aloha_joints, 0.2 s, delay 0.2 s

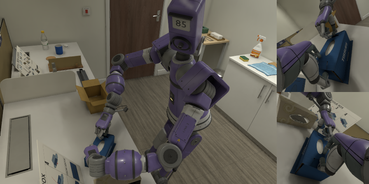R joints 75 37 -96 107 21 -34 51, 437 26 902, 15 18 -97, 64 73 24, 4, tips 18 33 107, 18 61 107, 6 44 74, -10 40 66. L joints 53 33 -39 64 99 -70 -81, 502 144 887, 3 -27 -96, -12 95 -28, 33, tips 16 -14 109, 15 -80 109, 6 -43 74, -10 -40 66. Torso joints 513. Base. Camera 539 805 1769, -28 -77 -57, -95 29 8
[0.921, 0.576, -0.686, 1.119, 1.731, -1.227, -1.407, 0.34, 0.016, -0.014, 0.109, 0.015, -0.080, 0.109, 0.006, -0.043, 0.074, -0.010, -0.040, 0.066, 1.300, 0.638, -1.680, 1.867, 0.375, -0.592, 0.892, 0.05, 0.018, 0.033, 0.107, 0.018, 0.061, 0.107, 0.006, 0.044, 0.074, -0.010, 0.040, 0.066, 0.513, 0.000, 0.000, 0.000]

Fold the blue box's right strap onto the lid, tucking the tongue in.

[0.921, 0.572, -0.693, 1.112, 1.720, -1.223, -1.407, 0.34, 0.016, -0.014, 0.108, 0.015, -0.079, 0.111, 0.006, -0.043, 0.075, -0.010, -0.041, 0.066, 1.345, 0.601, -1.717, 1.834, 0.459, -0.621, 0.863, 0.05, 0.018, 0.033, 0.106, 0.018, 0.061, 0.108, 0.006, 0.044, 0.074, -0.010, 0.040, 0.065, 0.513, 0.000, 0.000, 0.000]
